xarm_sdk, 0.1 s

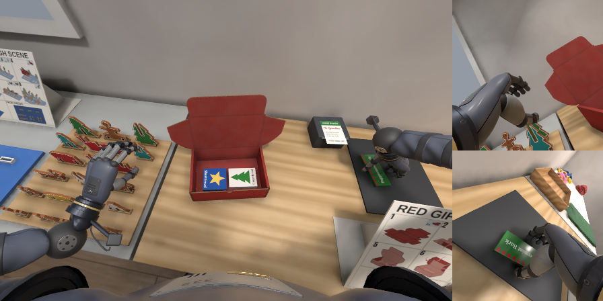R 466 -556 830, 0 0 -100, 3 -100 0, 73, tips 15 2 125, 21 91 126, 4 90 126, -12 91 122, -27 91 109. L 401 254 998, 82 -28 -50, -48 16 -86, 55, tips 15 -12 124, 21 -82 125, 4 -82 125, -13 -82 122, -28 -84 109. Base. Head 0 56. Camera 121 0 1449, 57 0 -82, 0 -100 0
right.set_servo_cartesian([466.4, -556.0, 829.7, 179.9, 0.2, 1.9])
right.set_gripper_position(649)
right.move_thumb(14.9, 1.9, 124.8)
right.move_index(20.7, 90.6, 125.6)
right.move_middle(4.5, 89.7, 125.7)
right.move_ring(-12.4, 91.1, 121.8)
right.move_little(-27.2, 90.5, 108.8)
left.set_servo_cartesian([400.9, 253.7, 998.4, -120.2, -0.2, -109.0])
left.set_gripper_position(487)
left.move_thumb(15.4, -11.6, 124.3)
left.move_index(21.4, -81.5, 125.0)
left.move_middle(4.3, -81.7, 125.0)
left.move_ring(-12.8, -81.8, 121.9)
left.move_little(-27.8, -84.2, 108.8)
base.move(0.0, 0.0, 0.0)
head.move(0.0, 55.5)

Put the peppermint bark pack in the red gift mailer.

right.set_servo_cartesian([466.5, -556.0, 823.5, 179.9, 0.0, 2.3])
right.set_gripper_position(595)
right.move_thumb(14.9, 4.9, 124.8)
right.move_index(20.7, 86.6, 125.7)
right.move_middle(4.5, 84.7, 125.7)
right.move_ring(-12.4, 87.0, 121.8)
right.move_little(-27.2, 85.5, 108.8)
left.set_servo_cartesian([401.3, 253.7, 998.4, -120.2, -0.2, -109.0])
left.set_gripper_position(488)
left.move_index(21.3, -81.7, 125.0)
left.move_ring(-12.8, -81.6, 121.9)
left.move_little(-27.8, -84.4, 108.8)
